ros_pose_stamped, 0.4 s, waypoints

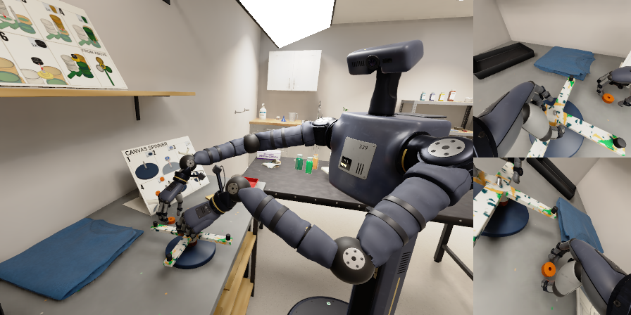R 709 -272 28, 0 0 -100, 81 58 0, 46, tips 15 17 124, 23 78 126, 7 79 125, -10 40 65, -21 39 58. L 650 -77 92, 12 -51 -85, -97 -24 0, 39, tips 15 -10 124, 15 -83 126, 6 -44 74, -10 -40 66, -22 -39 60. Camera 694 555 512, -28 -92 -28, -96 28 2
right_pose: {position: {x: 0.7093, y: -0.2721, z: 0.0282}, orientation: {x: 0.456, y: 0.890, z: -0.002, w: 0.000}}
right_gripper: {position: 0.0464}
right_thumb: {thumb_x: 0.0146, thumb_y: 0.0171, thumb_z: 0.1242}
right_index: {index_x: 0.0233, index_y: 0.0782, index_z: 0.1257}
right_middle: {middle_x: 0.0066, middle_y: 0.0787, middle_z: 0.1254}
right_ring: {ring_x: -0.0097, ring_y: 0.0402, ring_z: 0.0651}
right_little: {little_x: -0.0211, little_y: 0.0393, little_z: 0.0584}
left_pose: {position: {x: 0.6502, y: -0.0768, z: 0.0921}, orientation: {x: 0.759, y: -0.592, z: 0.211, w: 0.168}}
left_gripper: {position: 0.0385}
left_thumb: {thumb_x: 0.0152, thumb_y: -0.0098, thumb_z: 0.1240}
left_index: {index_x: 0.0153, index_y: -0.0831, index_z: 0.1257}
left_middle: {middle_x: 0.0060, middle_y: -0.0436, middle_z: 0.0742}
left_ring: {ring_x: -0.0099, ring_y: -0.0401, ring_z: 0.0663}
left_little: {little_x: -0.0216, little_y: -0.0392, little_z: 0.0598}

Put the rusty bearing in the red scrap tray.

right_pose: {position: {x: 0.7089, y: -0.2719, z: 0.0321}, orientation: {x: 0.456, y: 0.890, z: -0.003, w: -0.001}}
right_gripper: {position: 0.0499}
right_thumb: {thumb_x: 0.0145, thumb_y: 0.0142, thumb_z: 0.1243}
right_index: {index_x: 0.0234, index_y: 0.0792, index_z: 0.1258}
right_middle: {middle_x: 0.0068, middle_y: 0.0793, middle_z: 0.1256}
right_ring: {ring_x: -0.0098, ring_y: 0.0404, ring_z: 0.0656}
right_little: {little_x: -0.0209, little_y: 0.0394, little_z: 0.0589}
left_pose: {position: {x: 0.6506, y: -0.0766, z: 0.0861}, orientation: {x: 0.759, y: -0.592, z: 0.213, w: 0.167}}
left_index: {index_x: 0.0154, index_y: -0.0834, index_z: 0.1257}
left_middle: {middle_x: 0.0060, middle_y: -0.0436, middle_z: 0.0736}
left_ring: {ring_x: -0.0098, ring_y: -0.0402, ring_z: 0.0667}
left_little: {little_x: -0.0214, little_y: -0.0388, little_z: 0.0592}
